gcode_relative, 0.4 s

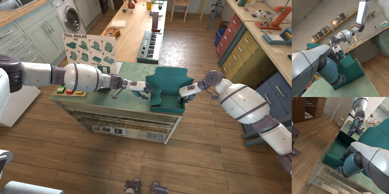R 600 -179 833, 0 0 -100, 1 100 0, 0, tips 22 47 152, 26 70 153, 9 56 79. L 585 48 874, 3 -63 -78, -5 78 -63, 24, tips 22 -28 153, 22 -89 155, 9 -54 93. Base. Head 8 55. Camera 139 11 1504, 57 8 -82, 14 -99 0

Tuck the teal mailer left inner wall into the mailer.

T2 G91 G1 X0.5 Y-15.0 Z-9.1 A7.7 B0.3 C-0.1 S26.3
T2 M100 (index) -1.2 -0.5 -0.3
